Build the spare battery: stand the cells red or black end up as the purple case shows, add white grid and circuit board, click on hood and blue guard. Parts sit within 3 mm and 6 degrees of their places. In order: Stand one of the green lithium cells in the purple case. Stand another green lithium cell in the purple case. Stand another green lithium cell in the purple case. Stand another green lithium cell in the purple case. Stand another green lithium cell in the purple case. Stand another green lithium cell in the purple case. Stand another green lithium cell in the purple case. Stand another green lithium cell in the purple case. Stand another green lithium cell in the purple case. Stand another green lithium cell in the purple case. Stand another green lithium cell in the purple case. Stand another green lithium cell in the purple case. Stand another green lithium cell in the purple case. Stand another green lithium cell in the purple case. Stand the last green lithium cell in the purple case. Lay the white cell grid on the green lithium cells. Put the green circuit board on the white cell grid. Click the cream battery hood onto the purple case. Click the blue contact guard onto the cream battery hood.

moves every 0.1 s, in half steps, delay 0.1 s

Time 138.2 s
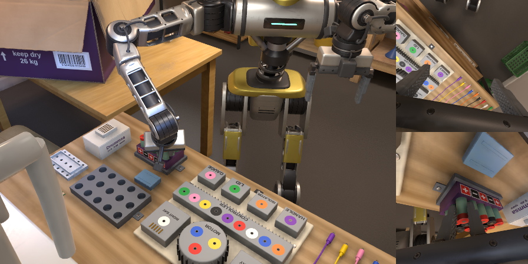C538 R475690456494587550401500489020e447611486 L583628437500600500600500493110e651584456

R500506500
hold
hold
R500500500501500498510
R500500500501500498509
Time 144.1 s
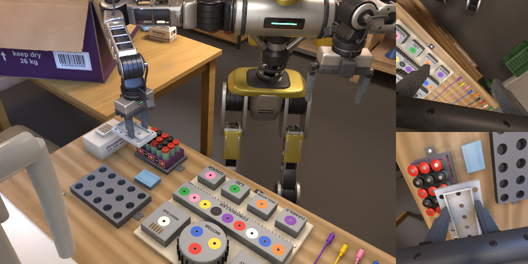C538 R458675464499600500437499422045e434608531 L583628437500600500600500493110e651584456

R582522514
R552532509
R524524505
hold
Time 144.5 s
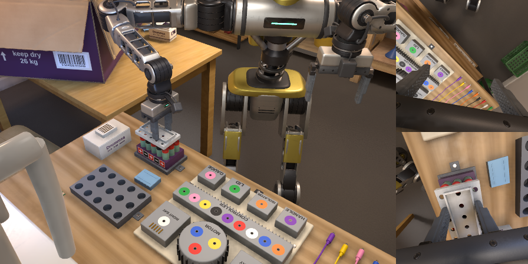C538 R473680466499600500437500422045e434608525 L583628437500600500600500493110e651584456

hold
R500500500
hold
R501504498
R499508497
R498512499
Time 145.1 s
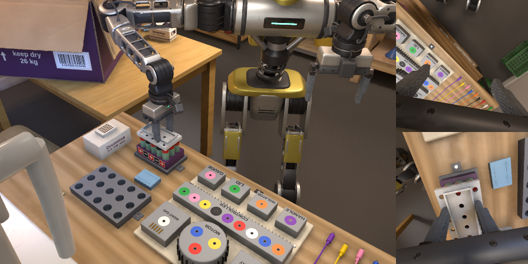C538 R474680466500600500437500422045e434609524 L583628437500600500600500493110e651584456

R500514500
R500514500
R501512498
hold
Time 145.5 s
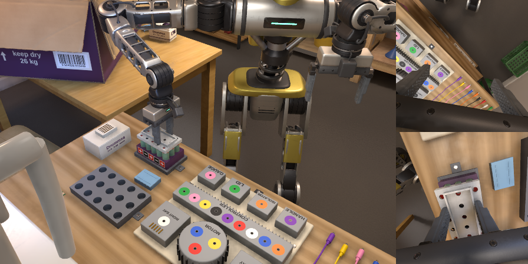C538 R474683466500600500437500422045e434609523 L583628437500600500600500493110e651584456

R500502500
hold
hold
hold
R501502503500500500513
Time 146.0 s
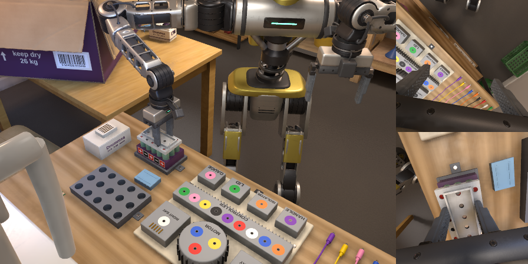C538 R474684466499600500437500422045e434609523 L583628437500600500600500493110e651584456

hold
hold
hold
R498494499500502500500
R491470495499510497500
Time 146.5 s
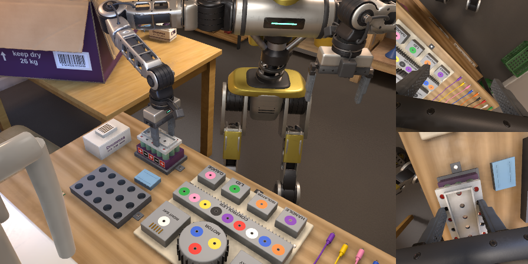C538 R474684467499600500437500422058e434609523 L583628437500600500600500493110e651584456

R480448490497518497489
R458454482495528496500
R435474474495534496500
R422490469493538495500
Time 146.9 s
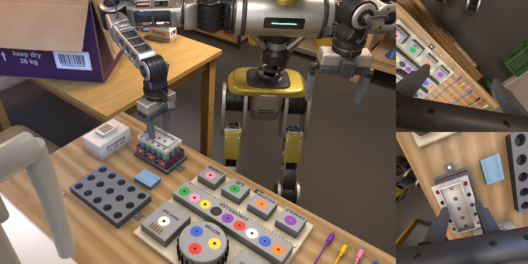C538 R469676464501600498428499431047e434608528 L583628437500600500600500493110e651584456

R419500466493538495500
R419504466493538495500
R419504466493536497500
R420504468493536497500
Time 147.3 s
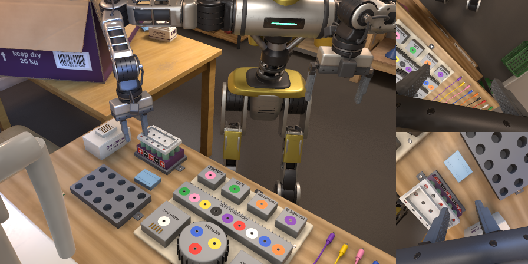C538 R452675457504600493412500453047e434608531 L583628437500600500600500493110e651584456

R420504468490536498500
R419502466490538498500
R417502465492538499500
R418502467492538499500
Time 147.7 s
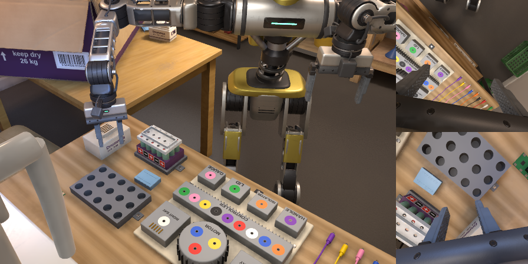C538 R435676450503599485402500479047e434608529 L583628437500600500600500493110e651584456

R418504467491536501500
R418504467491536501500
R418502467491536501500
R416502469492538504500
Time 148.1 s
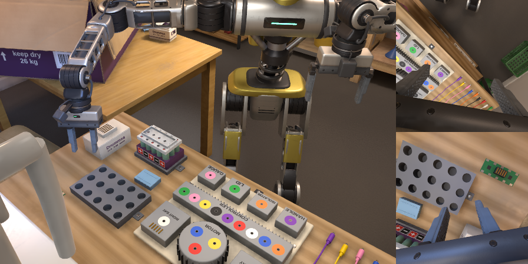C538 R417677443499598479400500506047e434608523 L583628437500600500600500493110e651584456

R416506467492538504500e504500455
R420516468492538504500e509500448
R426528470492538505500
R444552479492536505500
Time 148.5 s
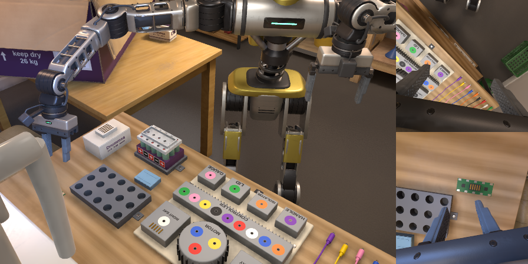C538 R400679436491596475406500534047e435609513 L583628437500600500600500493110e651584456

R462570488492536505500
R481574495494534504500
R492564499494528504500
R498538499497516503500
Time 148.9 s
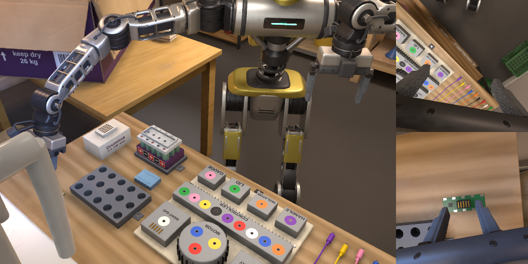C538 R391691433481595474418500557047e438614504 L583628437500600500600500493110e651584456

hold
hold
hold
R502516501500500500500
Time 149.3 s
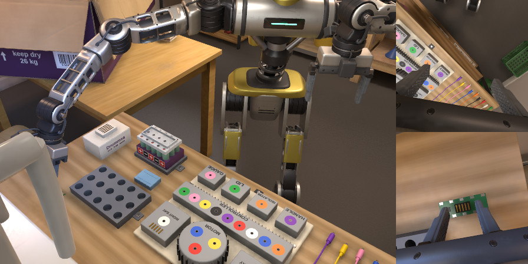C538 R390696433478594474422500563047e439616503 L583628437500600500600500493110e651584456

R502532501
R502536501
R500526500
R500514500
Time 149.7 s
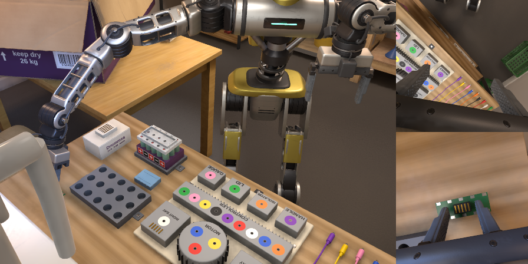C538 R391701433478594474422500563047e440618501 L583628437500600500600500493110e651584456

hold
hold
R500498500500500500481
hold
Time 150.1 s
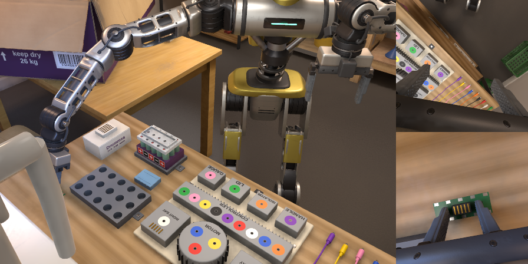C538 R391703433478594474422500563047e440620500 L583628437500600500600500493110e651584456

R500500500
hold
R500496500500500500495
R500470500
R500442500500496500500
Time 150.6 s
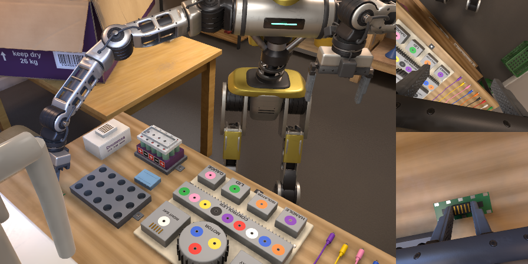C538 R391703433478594474422500563031e440619501 L583628437500600500600500493110e651584456

R503438499500482500500
R503450499500468500500
R503456499500462500500
R503458499500460500500
